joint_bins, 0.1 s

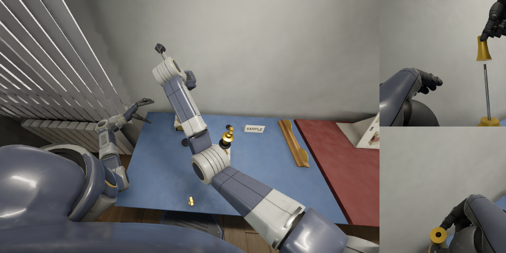R joints -51 67 6 52 -42 -83 93, 602 202 1101, 38 42 -82, 74 -67 0, 11, tips 15 29 124, 15 64 125, 7 45 62, -11 42 56, -22 42 51. L joints 60 29 -19 55 104 -83 -66, 521 370 943, 47 -76 -45, -70 -1 -71, 96, tips 15 12 123, 21 -106 124, 4 -106 125, -13 -107 122, -28 -104 102. Torso joints 623. Base. Head 16 53. Camera 105 23 1475, 57 16 -81, 27 -96 0

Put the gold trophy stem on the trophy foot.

128 126 128 129 128 129 129 0 128 128 128 128 128 128 128 128 128 128 128 128 128 128 128 128 128 128 128 128 128 128 255 128 128 128 128 128 128 128 128 128 128 128 128 128 128 128 128 128 128 128 128 128
